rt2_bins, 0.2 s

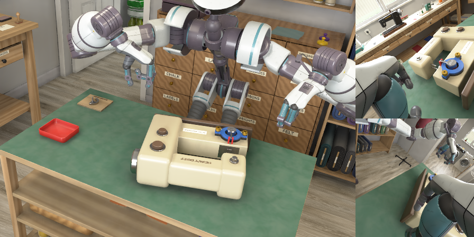R 690 -91 212, 0 0 -100, -27 96 0, 26, tips 21 26 153, 22 90 154, 9 54 93. L 634 448 182, -1 -13 -99, -97 24 -3, 26, tips 24 -26 133, 25 -91 135, 8 -54 93. Base. Camera 1873 537 874, -80 -31 -52, -41 91 8

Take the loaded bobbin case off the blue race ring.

0 128 128 128 128 128 128 198 128 128 128 128 128 128 128 128 128 136 112 126 129 128 122 199 128 128 128 128 128 128 128 128 128 128 128 128
